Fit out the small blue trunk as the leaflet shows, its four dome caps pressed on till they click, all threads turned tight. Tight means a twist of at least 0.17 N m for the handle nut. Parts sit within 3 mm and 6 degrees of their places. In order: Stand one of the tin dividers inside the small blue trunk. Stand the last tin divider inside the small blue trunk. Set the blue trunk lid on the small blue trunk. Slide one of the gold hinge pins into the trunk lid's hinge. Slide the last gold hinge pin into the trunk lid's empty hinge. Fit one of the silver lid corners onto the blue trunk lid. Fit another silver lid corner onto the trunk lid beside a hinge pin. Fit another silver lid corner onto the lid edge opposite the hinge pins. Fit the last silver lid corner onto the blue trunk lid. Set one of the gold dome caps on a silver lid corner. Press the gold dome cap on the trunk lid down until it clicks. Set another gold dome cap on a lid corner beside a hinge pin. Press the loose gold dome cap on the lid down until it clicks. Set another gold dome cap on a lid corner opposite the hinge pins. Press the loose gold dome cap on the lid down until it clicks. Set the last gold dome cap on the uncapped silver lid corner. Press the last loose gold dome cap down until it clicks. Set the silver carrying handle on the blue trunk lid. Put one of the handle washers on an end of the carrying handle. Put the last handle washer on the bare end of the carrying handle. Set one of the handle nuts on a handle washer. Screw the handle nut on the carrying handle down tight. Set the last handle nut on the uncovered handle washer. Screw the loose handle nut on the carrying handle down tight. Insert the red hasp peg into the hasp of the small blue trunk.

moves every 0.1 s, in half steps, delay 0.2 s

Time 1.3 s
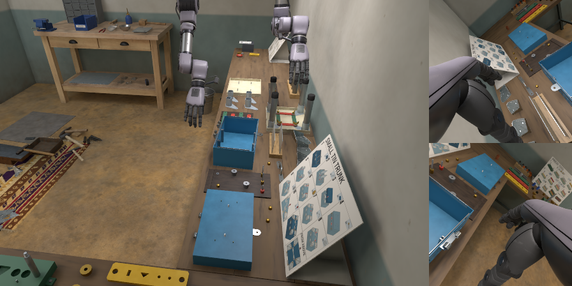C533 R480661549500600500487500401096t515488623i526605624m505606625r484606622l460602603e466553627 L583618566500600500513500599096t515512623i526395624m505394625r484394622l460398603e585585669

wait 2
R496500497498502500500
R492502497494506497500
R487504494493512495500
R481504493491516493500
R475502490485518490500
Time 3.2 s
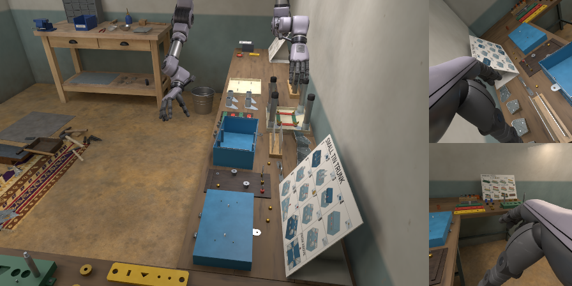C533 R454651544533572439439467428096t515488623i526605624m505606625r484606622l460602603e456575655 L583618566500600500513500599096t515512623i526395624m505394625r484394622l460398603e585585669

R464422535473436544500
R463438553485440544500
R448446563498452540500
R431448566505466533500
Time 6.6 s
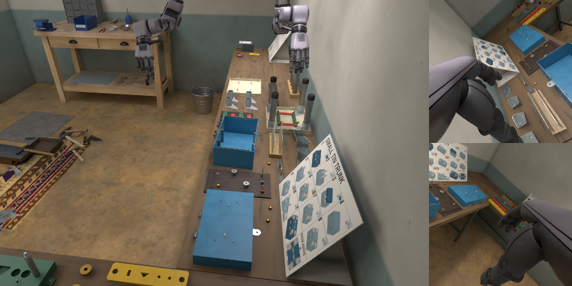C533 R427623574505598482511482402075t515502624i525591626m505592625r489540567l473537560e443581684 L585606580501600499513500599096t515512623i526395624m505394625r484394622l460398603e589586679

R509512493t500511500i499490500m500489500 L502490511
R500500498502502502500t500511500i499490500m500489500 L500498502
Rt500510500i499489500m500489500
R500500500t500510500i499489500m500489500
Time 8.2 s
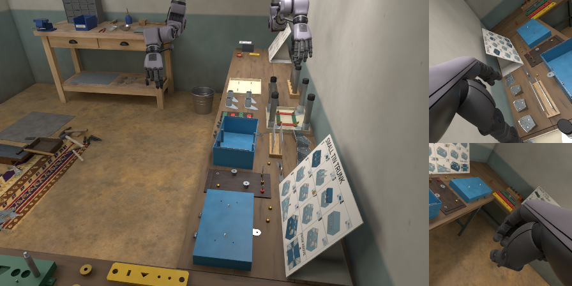C533 R438627562504599487518486403014t515533624i522561625m505561625r489540566l473538560e444583671 L591603595500600500499500600096t515512623i526395624m505394625r484394622l460398603e582586693

B497471562
B497469565
B496467569
B496465572
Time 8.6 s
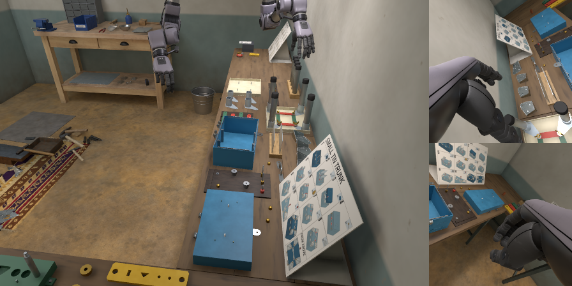C533 R453627551506599488535486407014t515533624i522561625m505561625r489540566l473538560e438583659 L596602611500600500480500598096t515512623i526395624m505394625r484394622l460398603e570586706

B497463577
B497462579
B497461581
B496460584
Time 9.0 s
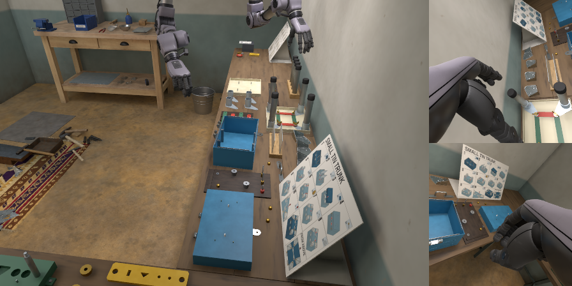C533 R472627541508599489555487418014t515533624i522561625m505561625r489540566l473538560e434583643 L599602632500600500459500591096t515512623i526395624m505394625r484394622l460398603e552586719

B496460584
B497460585
B497460584
B497460583
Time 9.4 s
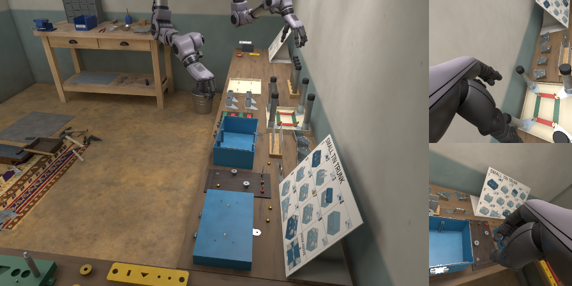C533 R496627535511599492574487434014t515533624i522561625m505561625r489540566l473538560e433583625 L595603656500600500437500578096t515512623i526395624m505394625r484394622l460398603e528586728

B496460583
B496462580
B497463579
B497464577
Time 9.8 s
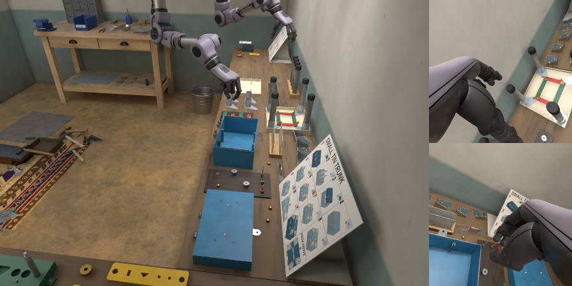C533 R521627536512599495588487455014t515533624i522561625m505561625r489540566l473538560e437583607 L587603677500600500420500560096t515512623i526395624m505394625r484394622l460398603e504586730

B497465573
B496467569
B496469565
B497471561
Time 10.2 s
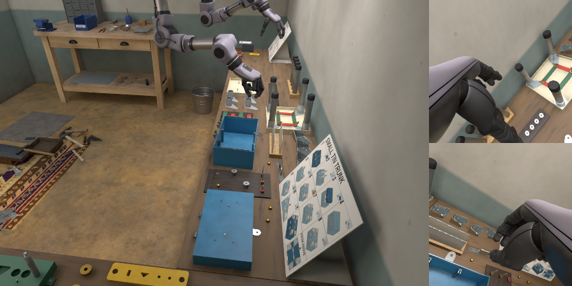C533 R542627542513599498596487475014t515533624i522561625m505561625r489540566l473538560e445583592 L575603694500600500409500540096t515512623i526395624m505394625r484394622l460398603e482586727

B497474555
B497477549
B498479544
B498482538
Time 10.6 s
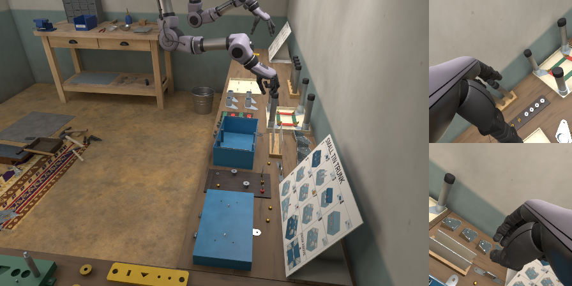C533 R557627549514599500599487492014t515533624i522561625m505561625r489540566l473538560e452583582 L563603705500600500403500524096t515512623i526395624m505394625r484394622l460398603e467586722

B498486530
B498489524
B499491518
B499494511
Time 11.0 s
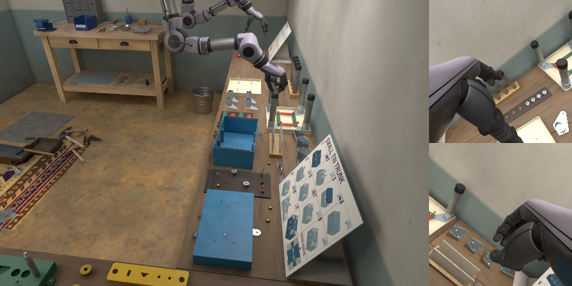C533 R565627554513599501599487502014t515533624i522561625m505561625r489540566l473538560e458583577 L556603710500600500401500515096t515512623i526395624m505394625r484394622l460398603e458586718

hold
hold
hold
hold
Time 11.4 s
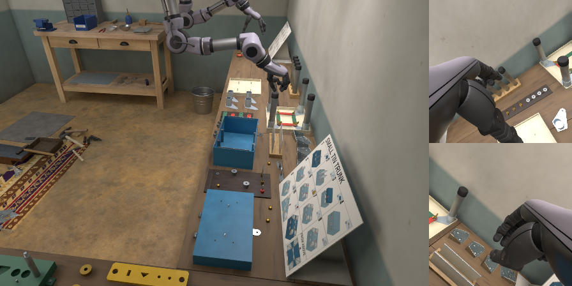C533 R566627555514599502599486504014t515533624i522561625m505561625r489540566l473538560e459583576 L554603711500600500401500513096t515512623i526395624m505394625r484394622l460398603e456586716

hold
R500502500 L500502500
R500512500e500512500 L500512500e500512500
R500524500e500526500 L500524500e500526500
R500534500e500538500 L500534500e500536500
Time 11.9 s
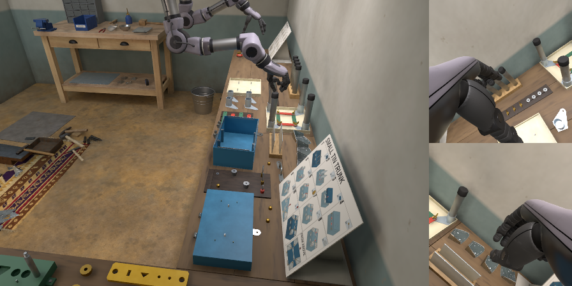C533 R566628555514599502599486504014t515533624i522561625m505561625r489540566l473538560e459584576 L554604711500600500401500513096t515512623i526395624m505394625r484394622l460398603e456587716

R500544500e500540500 L500544500e498540500
R500554500e500542502 L500554500e494540499
R500548500e500542502 L500550500e496540499
R500542500e500542500 L500542500e500542500
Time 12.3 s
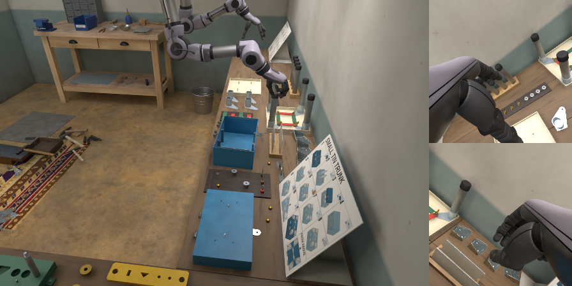C533 R566638555514599502599486504014t515533624i522561625m505561625r489540566l473538560e459592576 L554613711500600500401500513096t515512623i526395624m505394625r484394622l460398603e456595716

R500538500e500542500 L500538500e500542500
R500542500e500542500 L500540500e500542500
R500542500e500542500 L500542500e500542500
R500542500e500542500 L500542500e500542500
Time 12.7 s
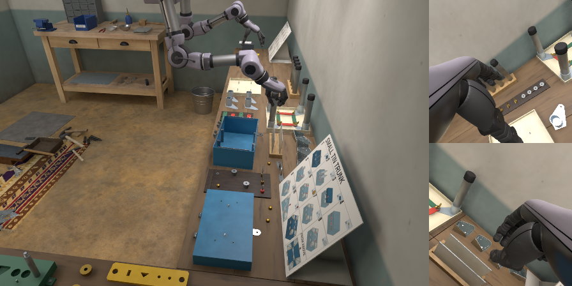C533 R566647555514599502599486504014t515533624i522561625m505561625r489540566l473538560e459601576 L554623711500600500401500513096t515512623i526395624m505394625r484394622l460398603e456604716

R500540500e500540500 L500540500e500540502
R500542500e500542500 L500540500e500542500
R500540500e500540500 L500540500e500540500
R500540500e500540500 L500542500e500540500
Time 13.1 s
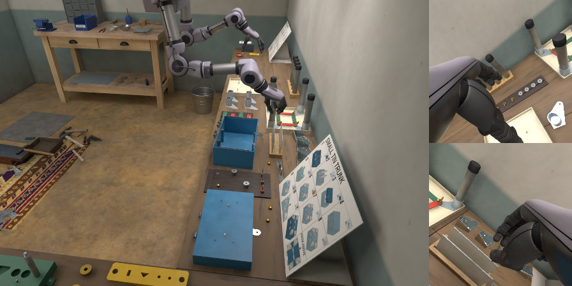C533 R566656555514599502599486504014t515533624i522561625m505561625r489540566l473538560e459610576 L554632711500600500401500513096t515512623i526395624m505394625r484394622l460398603e456613716

R500540500e500540500 L500540500e500540500
R500538500e500540500 L500536500e500540500
R500536500e500542500 L500536500e502540500
R500528500e498542498 L500530500e506542503
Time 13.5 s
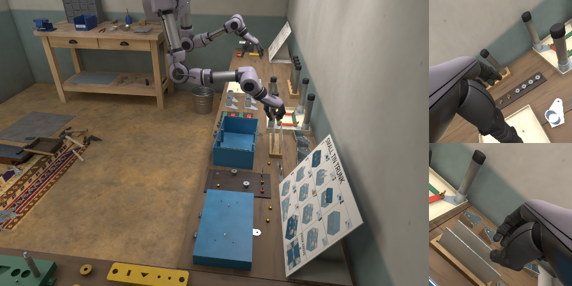C533 R566665555514599502599486504014t515533624i522561625m505561625r489540566l473538560e459619576 L554640711500600500401500513096t515512623i526395624m505394625r484394622l460398603e456622716

R500516500e500528498 L500516500e506528503
hold
hold
hold
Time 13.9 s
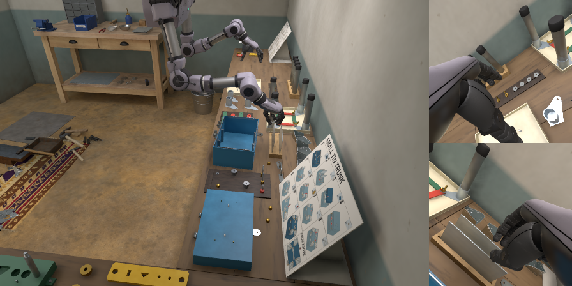C533 R566669555514599502599486504014t515533624i522561625m505561625r489540566l473538560e459625576 L554644711500600500401500513096t515512623i526395624m505394625r484394622l460398603e457628716

hold
R500502500
R504508503500504502500
R510524512499514508500
R517536519498522512500
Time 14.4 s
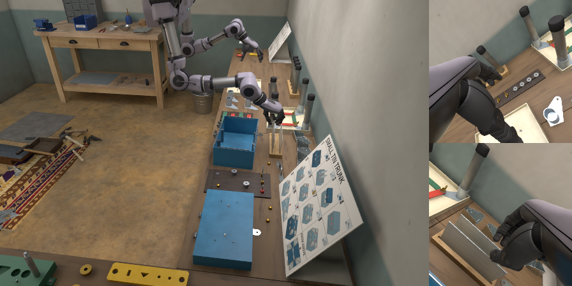C533 R566669555513599502599487503014t515533624i522561625m505561625r489540566l473538560e459625577 L554644711500600500401500513096t515512623i526395624m505394625r484394622l460398603e456628716

R519540521498524514500
R516532517498520512500
R509516509
hold
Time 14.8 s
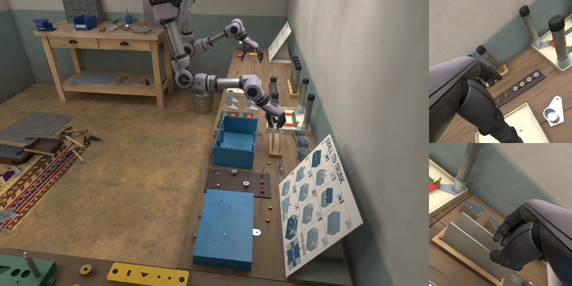C533 R569676559505600500599495488014t515533624i522561625m505561625r489540566l473538560e467624586 L554644711500600500401500513096t515512623i526395624m505394625r484394622l460398603e456628716

hold
hold
R500500500 E495500
E476500
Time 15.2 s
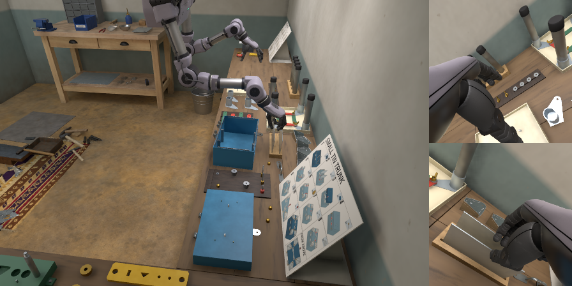C533 R570678560503600499599496486014t515533624i522561625m505561625r489540566l473538560e467624587 L554645711500600500401500513096t515512623i526395624m505394625r484394622l460398603e456628716

E451500
E436500
E442500
hold
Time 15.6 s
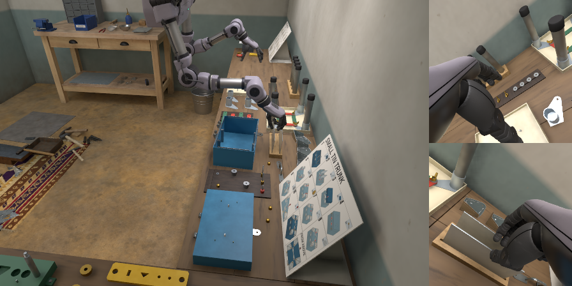C533 R570678560503600499599496486014t515533624i522561625m505561625r489540566l473538560e467624587 L554645711500600500401500513096t515512623i526395624m505394625r484394622l460398603e456628716

hold
hold
hold
hold
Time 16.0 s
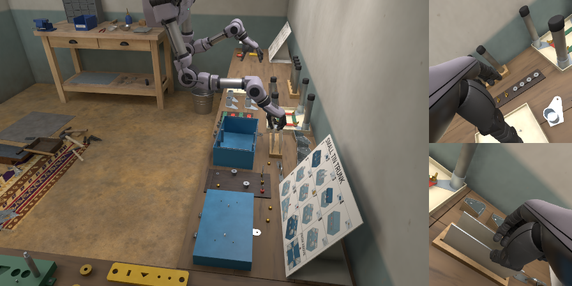C533 R570678560503600499599496486014t515533624i522561625m505561625r489540566l473538560e467624587 L554645711500600500401500513096t515512623i526395624m505394625r484394622l460398603e456628716

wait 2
R500510502500500502500
R499522504
R501524504500502502500
R498524500
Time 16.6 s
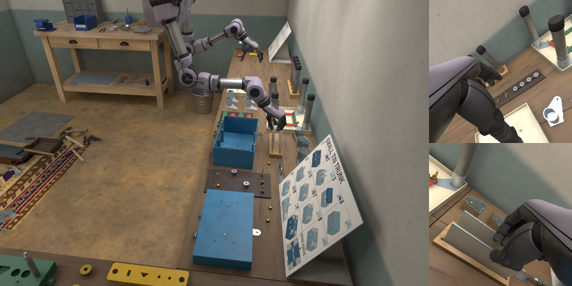C533 R570680560503600499599497486014t515533624i522561625m505561625r489540566l473538560e468624587 L554645711500600500401500513096t515512623i526395624m505394625r484394622l460398603e456628716

R500522500
R500522500
R500514500
hold
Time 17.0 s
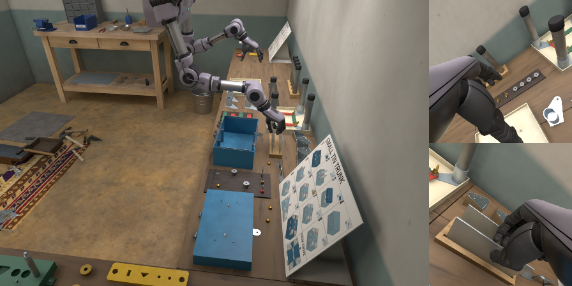C533 R570685560502600499599498485014t515533624i522561625m505561625r489540566l473538560e469624587 L554645711500600500401500513096t515512623i526395624m505394625r484394622l460398603e456628716

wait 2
Rt500501500i500498500m500499500
Rt500505500i500495500m500495500
hold
Rt500504500i499495500m500495500
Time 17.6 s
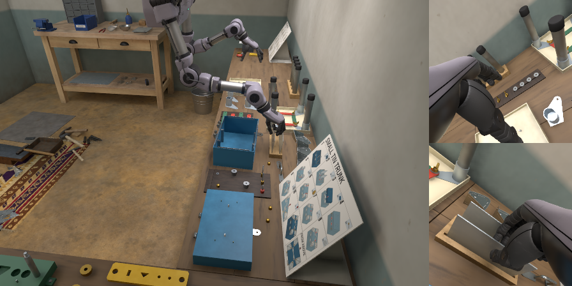C533 R570685560502600499599498485011t515534624i522559625m505560625r489540566l473538560e469624587 L554645711500600500401500513096t515512623i526395624m505394625r484394622l460398603e456628716

Rt500504500i499495500m500495500
Rt500504500i499495500m500495500
Rt500504500i500496500m500495500
Rt500505498i500496498m500498498l500500499
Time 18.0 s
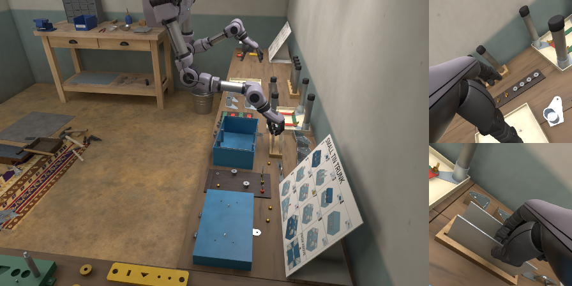C533 R570685560502600499599498485000t515539625i521554626m505554626r489540566l473538560e469624587 L554645711500600500401500513096t515512623i526395624m505394625r484394622l460398603e456628716

Rt502518493i499491496m500493496r500500497l500500498
Rt504529486i499486493m500488492l500500497
Rt504530485i499484493m500486492r500500497
R500496500t504530485i499483492m500485492r500500497l500500498
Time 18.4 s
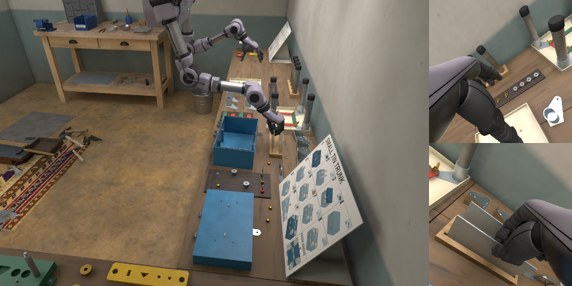C533 R569685560502600499599498485000t515541624i521552625m505552625r489540564l473538558e469624587 L554645711500600500401500513096t515512623i526395624m505394625r484394622l460398603e456628716

R500480500l500500498
R500460500m500486492r500500497l500500498
R502438500r500500497l500500498
R502418500
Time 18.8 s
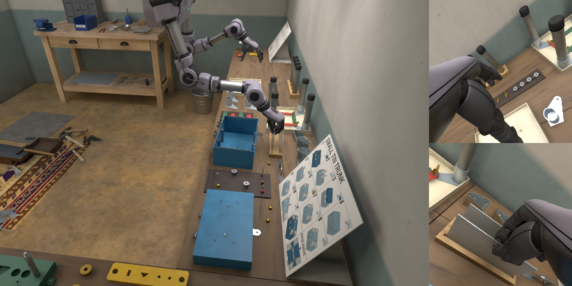C533 R569681560502600499599498485000t515541624i521552625m505552625r489540561l473538555e468624587 L554645711500600500401500513096t515512623i526395624m505394625r484394622l460398603e456628716

R500400500t505529485r500501497l500501498
R496400501502496500500
R480420503502478500500
R462448503500460500500r500501499l500501498
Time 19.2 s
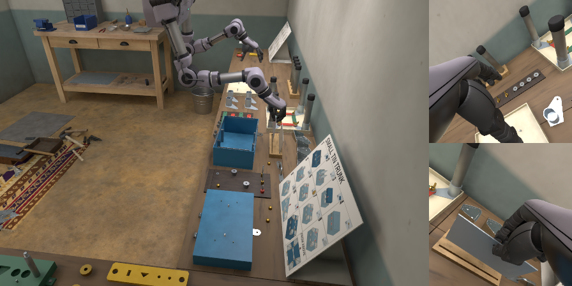C533 R569662560503600499599497486000t515541624i521552625m505552625r488541557l473539553e467624586 L554645711500600500401500513096t515512623i526395624m505394625r484394622l460398603e456628716

R450468504500450498500
R448478507500446498500
R445482509500442498500
R445486509500442498500
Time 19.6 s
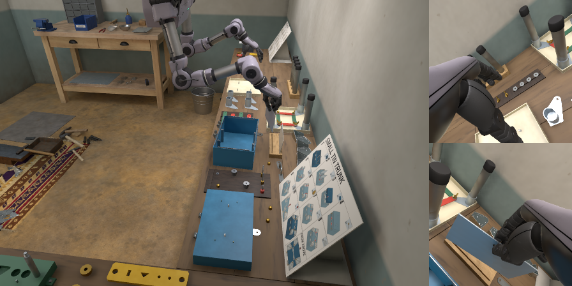C533 R560653561504600499598496520000t515541624i521552625m505552625r488542556l472539551e459625575 L554645711500600500401500513096t515512623i526395624m505394625r484394622l460398603e456628716

R446490507502444498500
R446494507502446498500
R446498507502444498500
R446504507502444498500
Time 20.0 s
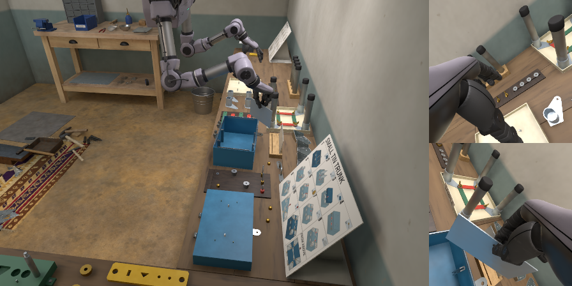C533 R548651563506600500581495558000t515541624i521552625m505552625r488542556l472539551e449621560 L554645711500600500401500513096t515512623i526395624m505394625r484394622l460398603e456628716

R446508507502444498500
R444512507500444498500
R446516507500444498500
R448518507500446498500
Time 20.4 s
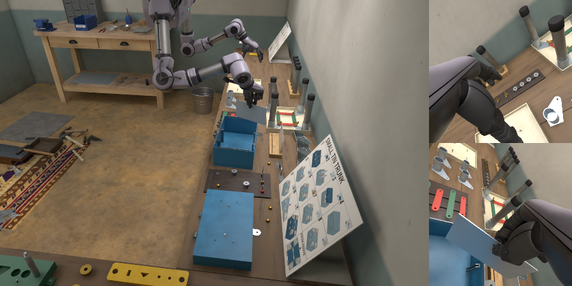C533 R536652565508600503551494586000t515541624i521552625m505552625r488542556l472539551e443616550 L554645711500600500401500513096t515512623i526395624m505394625r484394622l460398603e456628716

R458518503502456500500
R468516504502468500500
R484508502500484500500
hold
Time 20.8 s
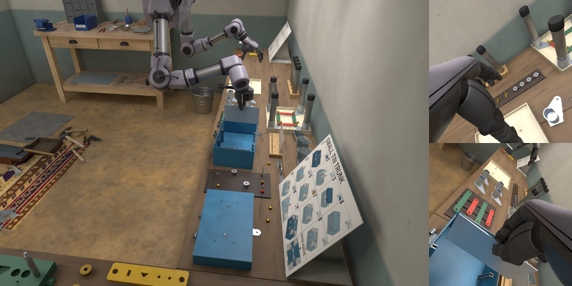C533 R527656566508600505520493598000t515541624i521552625m505552625r488542556l472539551e442614548 L554645711500600500401500513096t515512623i526395624m505394625r484394622l460398603e456628716

hold
hold
R498504498504494499500
R496506499505492495500
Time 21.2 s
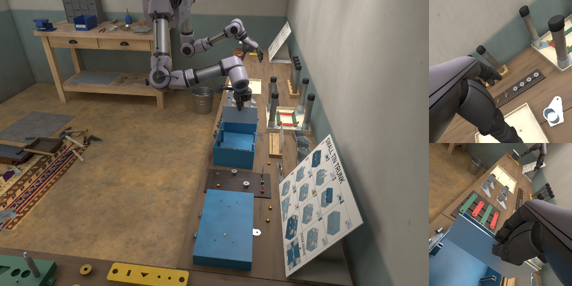C533 R526656567508600505518494598000t515541624i521552625m505552625r488542556l472539551e442614548 L554645711500600500401500513096t515512623i526395624m505394625r484394622l460398603e456628716

R498510498503494496500
R498516500
R500516502
R500512500
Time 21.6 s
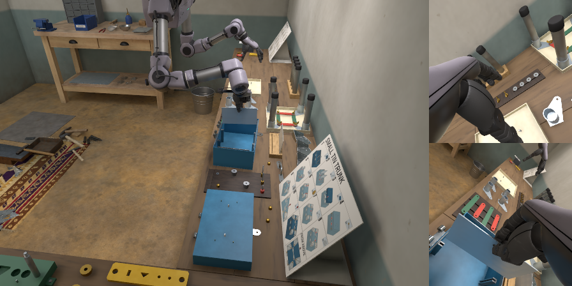C533 R526659567509599508514490599000t515541624i521552625m505552625r488542556l472539551e442614548 L554645711500600500401500513096t515512623i526395624m505394625r484394622l460398603e456628716

R498508500
R498506500500500502500
R500510500
R502518500500500502500
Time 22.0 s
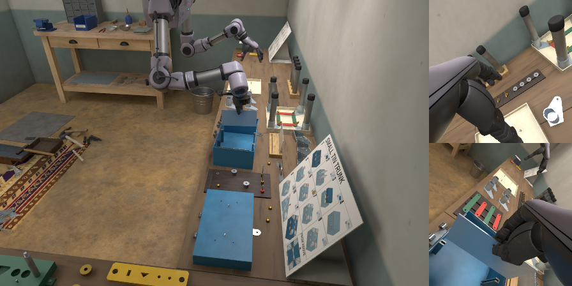C533 R525661567509599508514491599000t515541624i521552625m505552625r488542556l472539551e442615549 L554645711500600500401500513096t515512623i526395624m505394625r484394622l460398603e456628716

R504522499501500504500
R506522499
R506514499500500502500
hold
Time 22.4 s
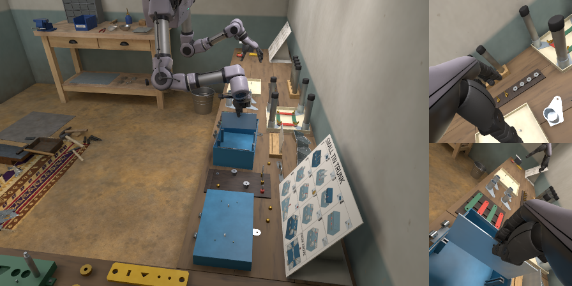C533 R526665567507599509514490599000t515541624i521552625m505552625r488542556l472539551e444617552 L554645711500600500401500513096t515512623i526395624m505394625r484394622l460398603e456628716

hold
hold
R498502502
R498504502500502498500
R500506502
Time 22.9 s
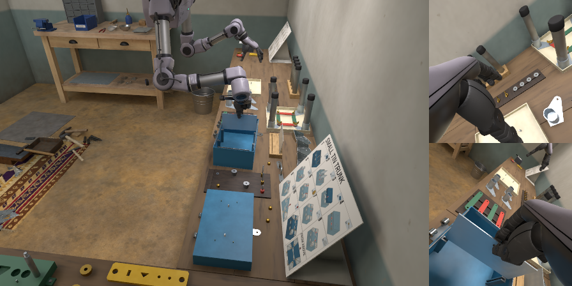C533 R526666567506599509514490599000t515541624i521552625m505552625r488542556l472539551e445617553 L554645711500600500401500513096t515512623i526395624m505394625r484394622l460398603e456628716

R500506498500500498500
R501504496
R499502494
R499500494
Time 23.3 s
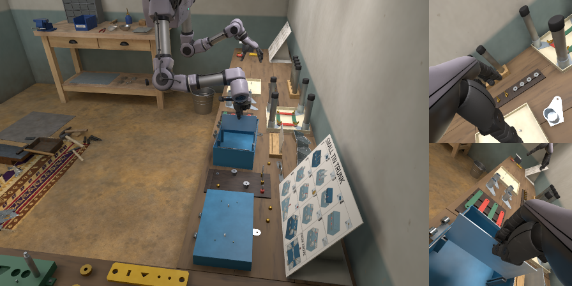C533 R526668566507599509514490598000t515541624i521552625m505552625r488542556l472539551e444617553 L554645711500600500401500513096t515512623i526395624m505394625r484394622l460398603e456628716

R498500496
R498502500
R501502504t506529485i499482492r500501500l500501500
hold
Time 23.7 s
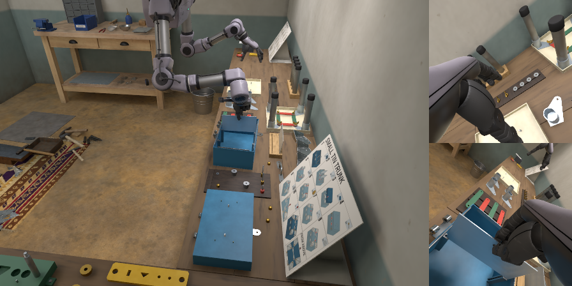C533 R526668566507599509514490598000t515541624i521552625m505552625r488542556l472539551e444617553 L554645711500600500401500513096t515512623i526395624m505394625r484394622l460398603e456628716

hold
hold
R500500502500498502500
R498500502502496504500
